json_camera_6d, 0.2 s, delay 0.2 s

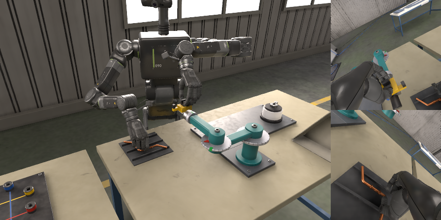R -104 175 1143, 1 88 47, 50 41 -76, 9, tips 17 30 107, 18 65 108, 6 43 75, -10 40 66, -22 39 59. L 80 -36 1064, -20 92 35, -50 -40 77, 21, tips 16 -30 124, 21 -65 125, 5 -65 124, -12 -60 121, -28 -63 109. Base. Camera 731, -1 -88 -48
{"right": {"position": [-0.104, 0.175, 1.143], "rotation": [0.863, -0.247, 0.440, 0.505, 0.406, -0.762], "gripper": 0.009, "thumb": [0.017, 0.030, 0.107], "index": [0.018, 0.065, 0.108], "middle": [0.006, 0.043, 0.075], "ring": [-0.010, 0.040, 0.066], "little": [-0.022, 0.039, 0.059]}, "left": {"position": [0.080, -0.036, 1.064], "rotation": [-0.845, 0.020, -0.535, -0.498, -0.397, 0.771], "gripper": 0.021, "thumb": [0.016, -0.030, 0.124], "index": [0.021, -0.065, 0.125], "middle": [0.005, -0.065, 0.124], "ring": [-0.012, -0.060, 0.121], "little": [-0.028, -0.063, 0.109]}, "base": [0.000, 0.000, 0.000]}

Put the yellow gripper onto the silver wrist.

{"right": {"position": [-0.105, 0.175, 1.143], "rotation": [0.863, -0.248, 0.440, 0.505, 0.407, -0.761], "gripper": 0.009, "thumb": [0.017, 0.030, 0.106], "index": [0.017, 0.065, 0.108], "middle": [0.006, 0.043, 0.075], "ring": [-0.010, 0.040, 0.066], "little": [-0.021, 0.039, 0.060]}, "left": {"position": [0.080, -0.019, 1.075], "rotation": [-0.845, 0.029, -0.535, -0.498, -0.408, 0.765], "gripper": 0.006, "thumb": [0.017, -0.049, 0.118], "index": [0.020, -0.055, 0.122], "middle": [0.004, -0.060, 0.123], "ring": [-0.012, -0.061, 0.122], "little": [-0.028, -0.063, 0.109]}, "base": [0.000, 0.000, 0.000]}
